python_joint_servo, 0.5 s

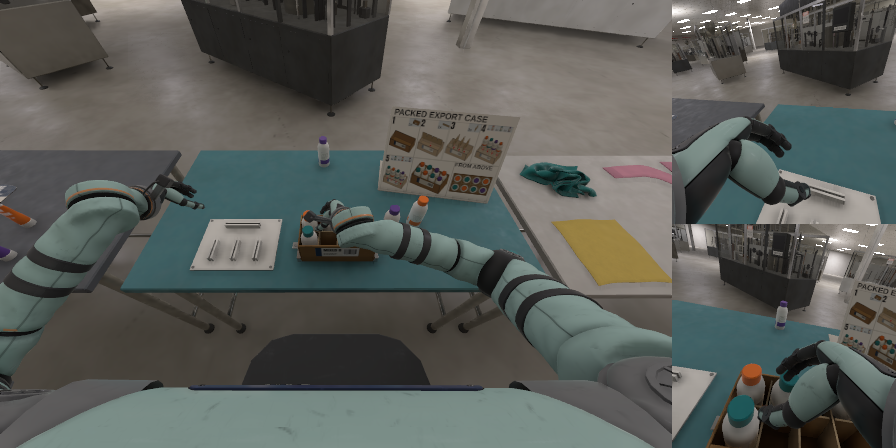R joints 44 24 -60 110 37 -94 136, 441 41 165, 16 53 -83, 95 -30 0, 43, tips 13 12 105, 20 67 106, 6 68 105. L joints 4 58 0 126 59 -84 111, 447 350 242, 39 -43 -81, -74 -67 0, 44, tips 13 -11 105, 20 -67 105, 5 -68 105. Torso joints 407. Base. Head 0 53. Camera 71 3 650, 59 0 -81, 0 -100 0
right.servo_j([0.761, 0.413, -1.040, 1.927, 0.649, -1.640, 2.378])
right.gripper.move(0.043)
right.move_thumb(0.013, 0.012, 0.105)
right.move_index(0.020, 0.067, 0.106)
right.move_middle(0.006, 0.068, 0.105)
left.servo_j([0.069, 1.004, -0.001, 2.196, 1.037, -1.466, 1.937])
left.gripper.move(0.044)
left.move_thumb(0.013, -0.011, 0.105)
left.move_index(0.020, -0.067, 0.105)
left.move_middle(0.005, -0.068, 0.105)
torso.move(0.407)
base.move(0.000, 0.000, 0.000)
head.move(0.001, 0.926)

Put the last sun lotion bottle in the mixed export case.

right.servo_j([0.634, 0.544, -0.884, 2.033, 0.665, -1.864, 2.597])
left.servo_j([0.070, 1.006, 0.000, 2.196, 1.040, -1.468, 1.938])
torso.move(0.406)
